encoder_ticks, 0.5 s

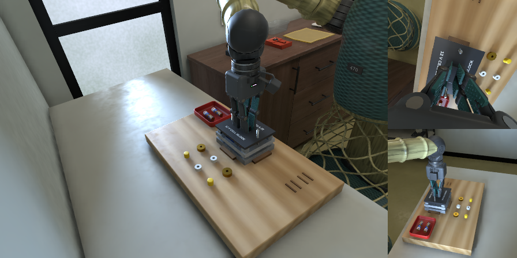R joints 119 14 69 94 -63 -76 -30, 709 122 115, 1 0 -100, 98 19 1, 13. Torso joints 478. Camera 982 591 504, -22 -77 -60, -93 35 -11
3402,2205,2833,3115,1336,1180,1709,13,478

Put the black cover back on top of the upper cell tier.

3400,2205,2831,3113,1336,1182,1707,0,478
